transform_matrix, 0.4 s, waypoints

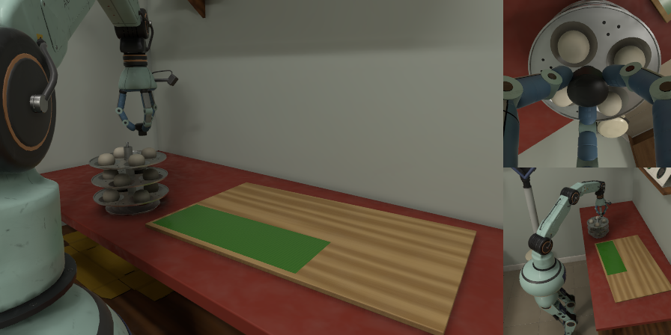R 451 475 221, 0 -1 -100, -94 -33 0, 30, tips 0 -23 146, 21 12 146, -19 11 146. Base. Camera -78 -383 362, 72 64 -26, 66 -75 -1
matrix: 0.329 -0.944 0.004 0.451 -0.944 -0.329 -0.010 0.475 0.011 0.000 -1.000 0.221; gripper: 0.030; thumb: 0.000 -0.023 0.146; index: 0.021 0.012 0.146; middle: -0.019 0.011 0.146
base: 0.000 0.000 0.000

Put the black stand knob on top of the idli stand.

matrix: 0.378 -0.926 0.005 0.450 -0.926 -0.378 -0.002 0.493 0.003 -0.004 -1.000 0.222; gripper: 0.015; thumb: 0.000 -0.010 0.140; index: 0.006 0.002 0.138; middle: -0.004 0.003 0.138
